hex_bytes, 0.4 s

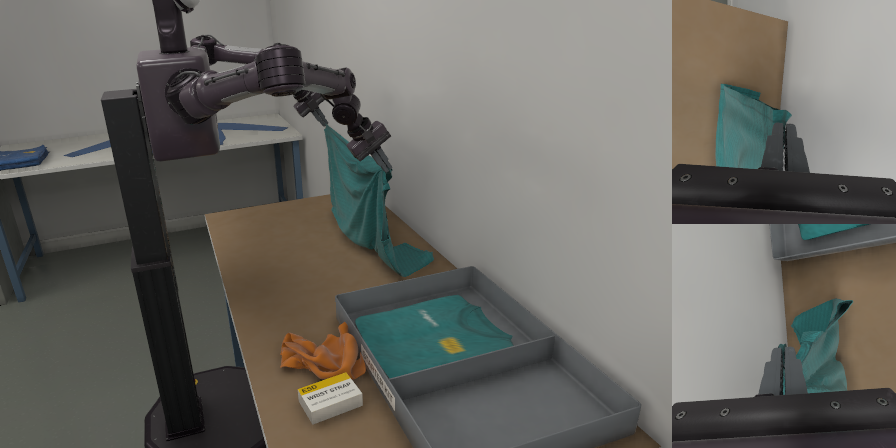R 119 475 1467, 51 84 17, -80 54 -27, 2. L -69 474 2043, 51 84 17, 80 -54 27, 2. Base. Camera 1645, -2 40 92, 100 5 0

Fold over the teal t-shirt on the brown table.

7FBA1B89379E7FA7F5F448015DF88B8517FE806FBD800800800
